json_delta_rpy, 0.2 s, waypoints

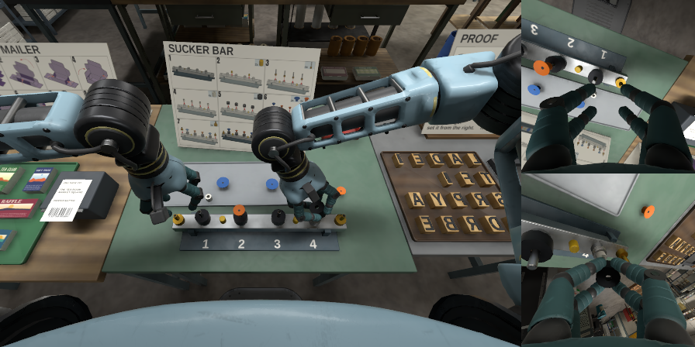R 314 -124 121, -18 -47 -86, 44 -82 36, 5, tips 19 -10 129, 19 11 129, -19 12 129, -19 -12 130. L 310 167 164, 0 0 -100, -32 95 0, 32, tips 18 24 131, 19 -24 131, -19 -25 131, -19 24 131. Base. Head 0 57. Camera 123 1 560, 54 0 -84, 0 -100 0

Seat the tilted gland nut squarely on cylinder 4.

{"right": {"position": {"x": -1.5, "y": -4.0, "z": 7.0}, "rotation": {"roll": 15.8, "pitch": 6.9, "yaw": 31.7}, "grip": 0.00, "thumb": {"thumb_x": -0.9, "thumb_y": 5.5, "thumb_z": -2.5}, "index": {"index_x": 0.0, "index_y": -10.8, "index_z": -4.9}, "middle": {"middle_x": 0.0, "middle_y": -10.8, "middle_z": -4.9}, "ring": {"ring_x": 0.0, "ring_y": 12.6, "ring_z": -5.8}}, "left": {"rotation": {"roll": 0.1, "pitch": 0.0, "yaw": 0.0}, "thumb": {"thumb_x": 0.7, "thumb_y": 0.8, "thumb_z": 0.3}, "index": {"index_x": 0.0, "index_y": 0.1, "index_z": 0.1}, "middle": {"middle_x": 0.0, "middle_y": 0.5, "middle_z": -0.4}, "ring": {"ring_x": 0.0, "ring_y": 0.3, "ring_z": 0.1}}, "base": {"forward": 0.0, "left": -0.2, "turn_left": 0.0}, "head": {"pan": -0.1, "tilt": 0.0}}
